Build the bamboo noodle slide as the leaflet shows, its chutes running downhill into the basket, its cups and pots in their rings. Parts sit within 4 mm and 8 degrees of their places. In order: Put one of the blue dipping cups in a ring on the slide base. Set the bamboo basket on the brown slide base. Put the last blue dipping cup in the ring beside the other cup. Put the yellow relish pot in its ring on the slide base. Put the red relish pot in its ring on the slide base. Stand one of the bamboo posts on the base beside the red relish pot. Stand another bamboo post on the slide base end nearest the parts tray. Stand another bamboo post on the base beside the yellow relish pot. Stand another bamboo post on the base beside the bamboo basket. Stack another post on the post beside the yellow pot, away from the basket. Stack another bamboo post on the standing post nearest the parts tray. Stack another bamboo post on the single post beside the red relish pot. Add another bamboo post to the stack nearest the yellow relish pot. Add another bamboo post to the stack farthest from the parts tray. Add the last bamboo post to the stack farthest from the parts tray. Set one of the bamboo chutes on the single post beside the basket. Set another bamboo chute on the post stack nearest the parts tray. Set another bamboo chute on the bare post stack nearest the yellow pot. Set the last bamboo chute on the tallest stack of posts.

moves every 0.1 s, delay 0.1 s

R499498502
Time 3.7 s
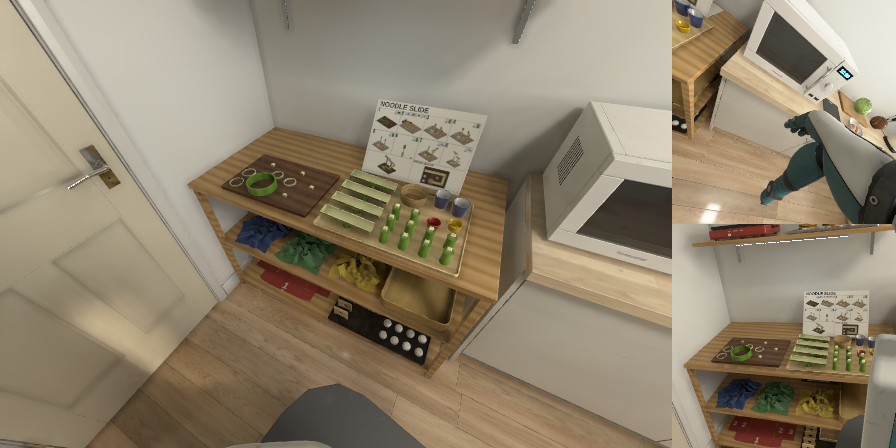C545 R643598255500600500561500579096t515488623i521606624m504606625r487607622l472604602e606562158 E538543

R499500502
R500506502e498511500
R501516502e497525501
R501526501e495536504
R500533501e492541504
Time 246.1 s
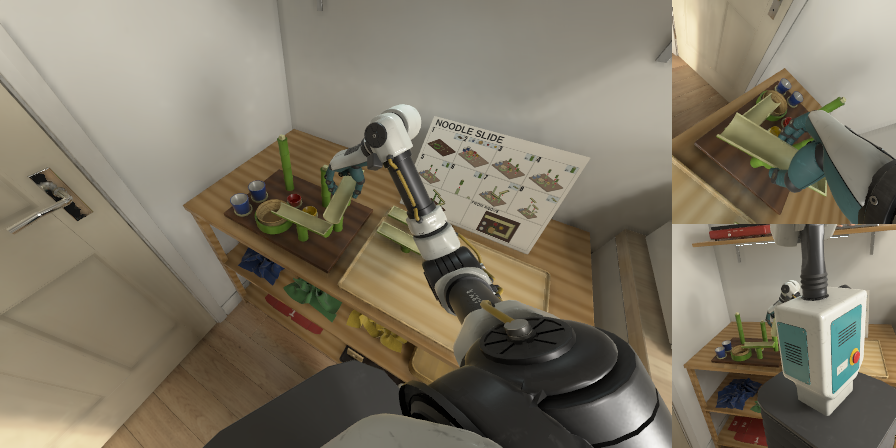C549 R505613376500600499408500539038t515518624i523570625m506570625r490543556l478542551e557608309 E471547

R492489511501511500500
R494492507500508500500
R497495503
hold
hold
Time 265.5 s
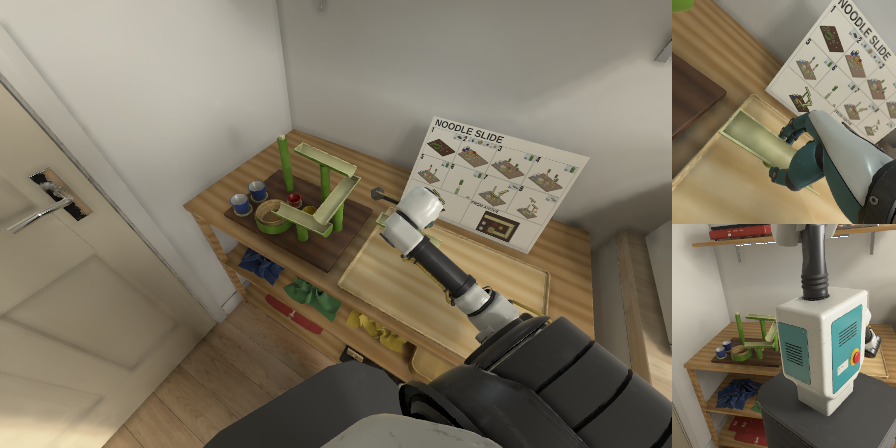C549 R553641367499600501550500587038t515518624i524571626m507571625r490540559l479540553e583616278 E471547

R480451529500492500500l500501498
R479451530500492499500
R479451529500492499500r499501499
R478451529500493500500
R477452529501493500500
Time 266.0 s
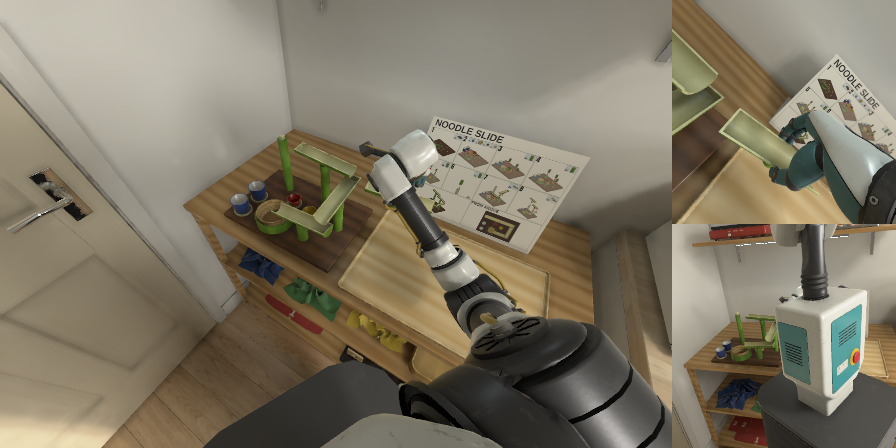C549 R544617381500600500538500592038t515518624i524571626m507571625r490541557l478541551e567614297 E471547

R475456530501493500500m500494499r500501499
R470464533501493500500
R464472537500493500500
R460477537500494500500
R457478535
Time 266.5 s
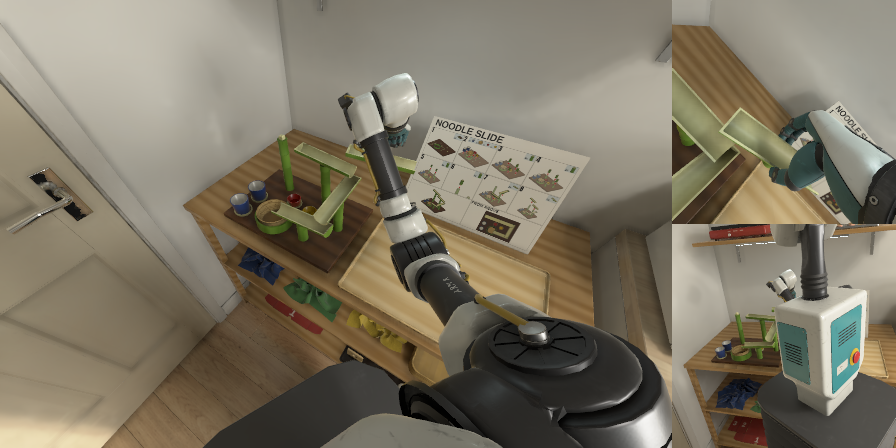C549 R530600399500600499527501596038t515519624i524571626m507572626r490542556l478541551e541605315 E471547

R454479529501500500500
R450479523502504500500
R447479514502509500500
R447479506501513500500
R455481497501515500500
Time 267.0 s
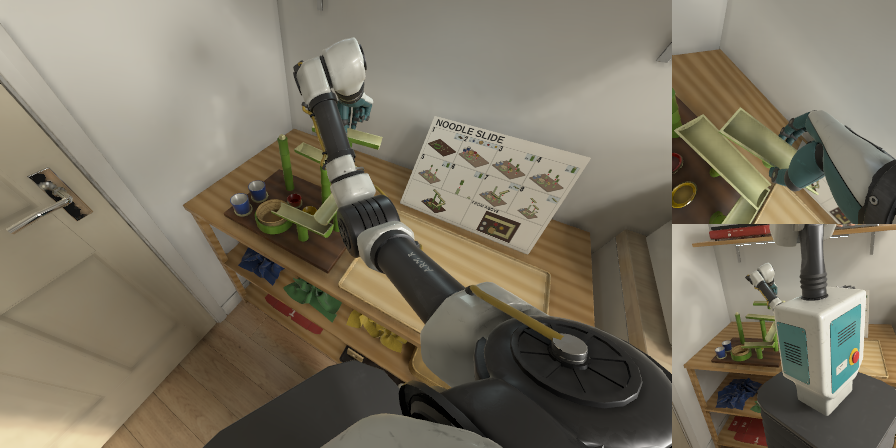C549 R506590411500600500533500595038t515519624i524571626m507572626r490542556l478541551e515587322 E471547

R465483491501515500500
R476487489501512500500
R484490491500509500500
R492493495
hold
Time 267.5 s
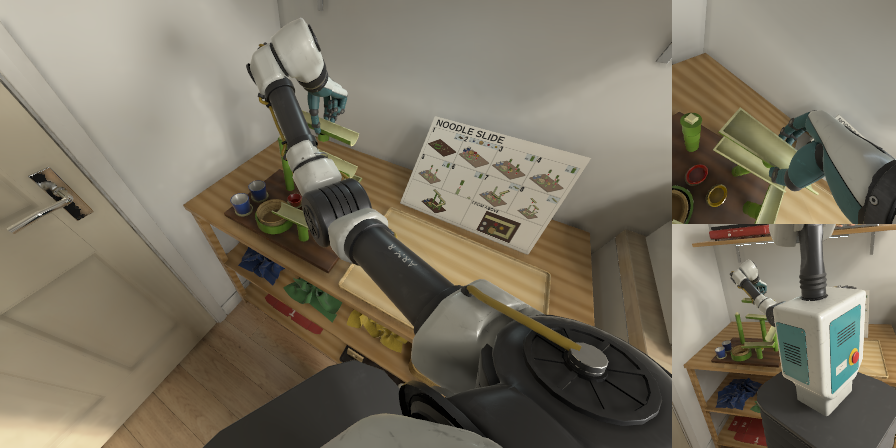C549 R492584408500600500551500586038t515519624i524571626m507571626r490542556l478541551e501577321 E471547

R500498498
hold
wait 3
R500497497
hold
hold
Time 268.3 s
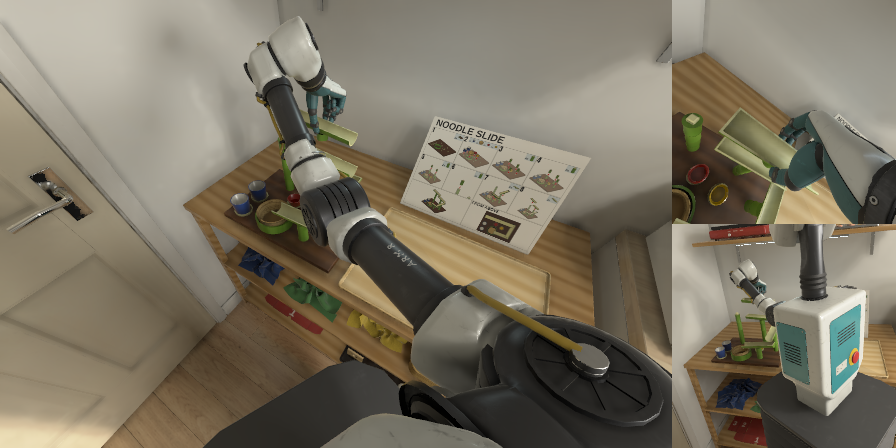C549 R492584408500600500551500586038t515519624i524571626m507572626r490542556l478541551e500577321 E471547

hold
hold
B505503500
B514508500
B524513500
B532517501
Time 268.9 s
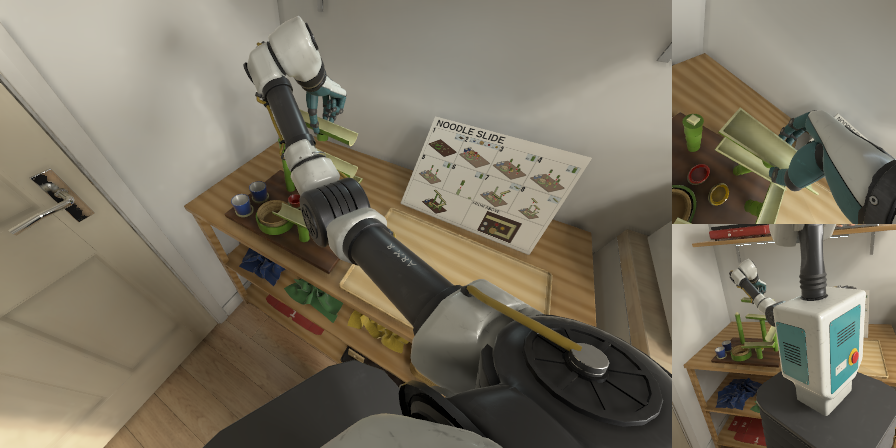C549 R491584408499600500551500586038t515519624i524571626m507572626r490542556l478541551e498577322 E471547

B538521501
B541523501
B542523501
B539522501
B535519501
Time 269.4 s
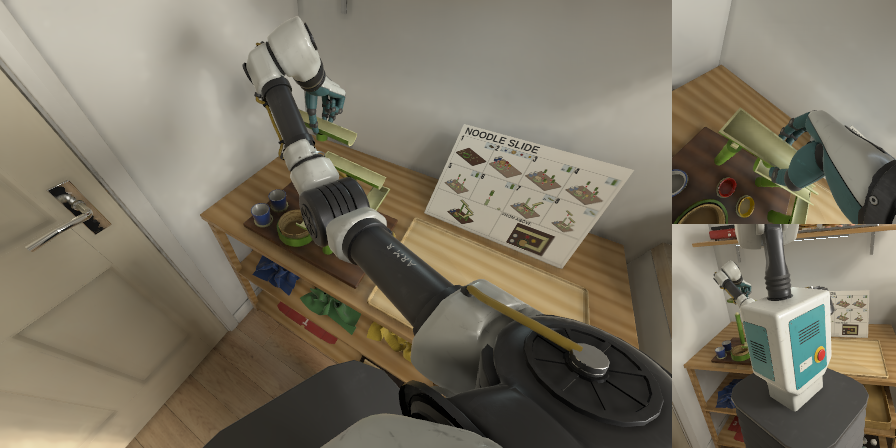C549 R492584407500600500551500586038t515519624i524571626m507572626r490542556l478541551e500577320 E471547

B526515501
B518510501
hold
hold
R502498497
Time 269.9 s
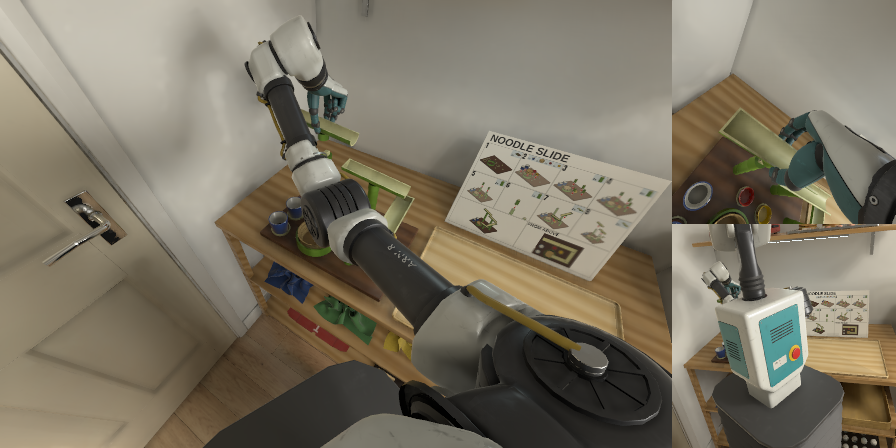C549 R493584407500600500551500586038t515519624i524571626m507572626r490542556l478541551e502577320 E471547

hold
hold
hold
hold
hold
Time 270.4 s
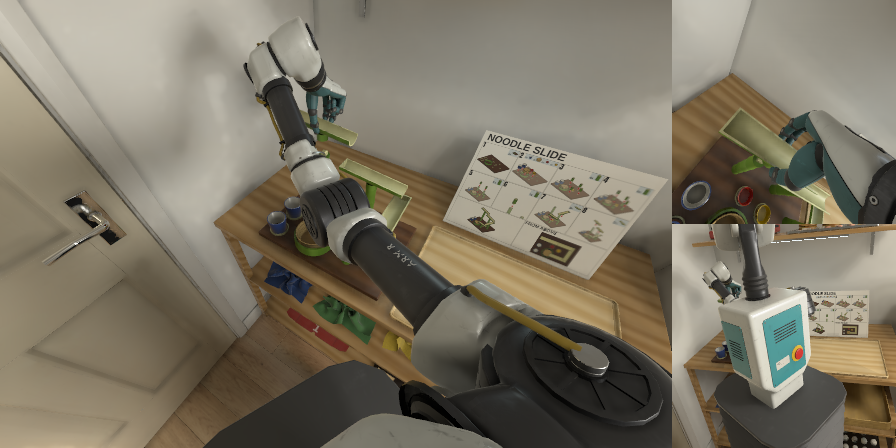C549 R492584407500600500551500586038t515519624i524571626m507572626r490542556l478541551e500577321 E471547

hold
hold
hold
R500504500
R501511501501500499500
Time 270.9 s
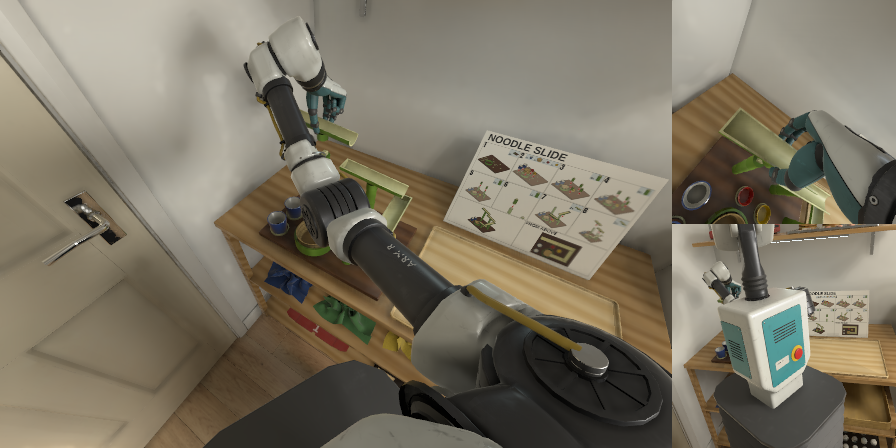C549 R492584407500600500551500586038t515519624i524571626m507572626r490542556l478541551e500577321 E471547

R503516501502500499500
R503517501
R502515500t502512498i498493498m499494498r500501500
R500514499
R499510499
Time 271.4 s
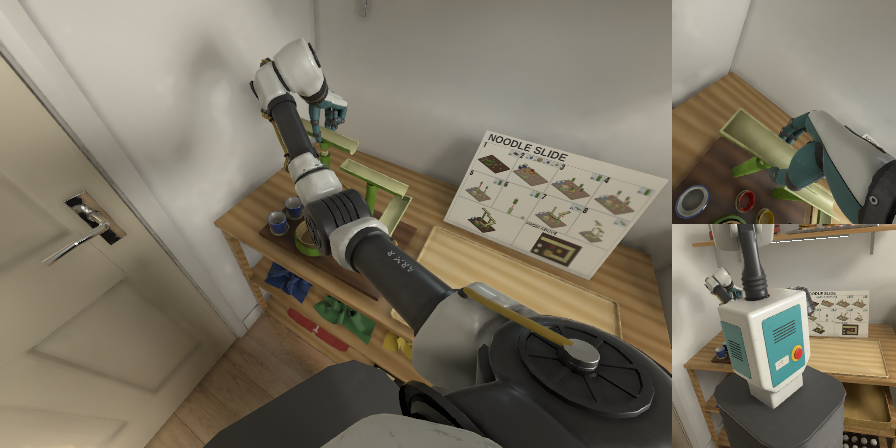C549 R493592408501600502551498586038t515519624i524571626m507571626r490542556l478541551e501582319 E471547

R499507498
R500505498
R500504498
R500504499
R500503499
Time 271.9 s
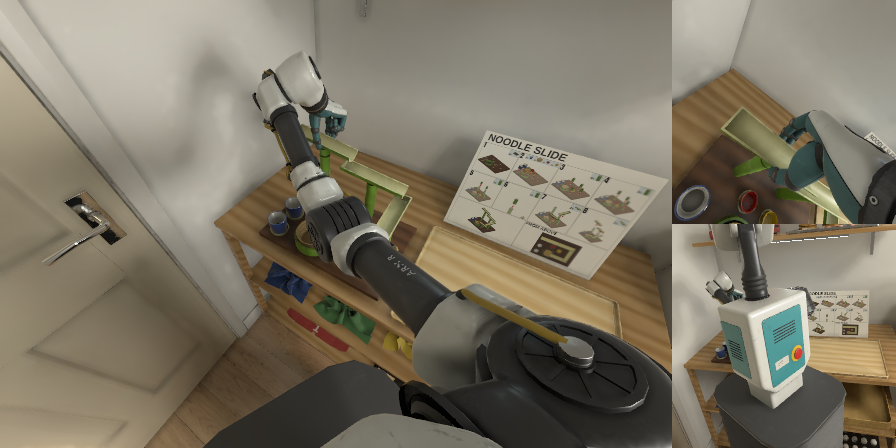C549 R493596409501600502551498586038t516518624i523571625m506571625r490543556l478541551e502585318 E471547

Rt500512498
hold
R499498498
hold
hold
